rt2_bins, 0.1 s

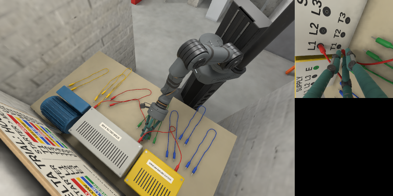R 551 385 63, 60 56 -58, 38 -83 -41, 16. Base. Camera 586 518 831, -13 -43 -90, -97 25 3

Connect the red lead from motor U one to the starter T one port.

0 128 128 128 128 128 128 255 128 128 128
